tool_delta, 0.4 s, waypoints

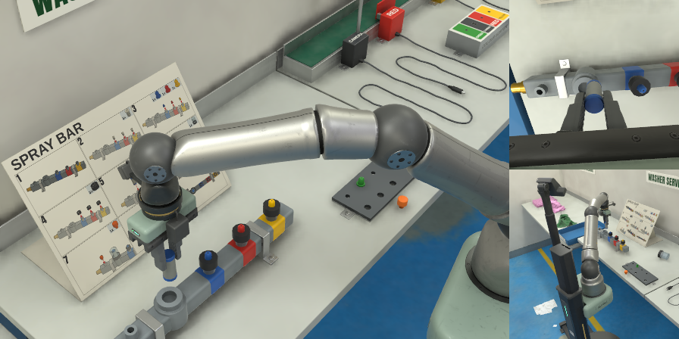R -146 891 774, 0 100 0, 66 0 75, 23. Base. Camera 1047, 0 67 75, 100 0 0

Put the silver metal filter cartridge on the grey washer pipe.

R486481510500500501493 B500500500
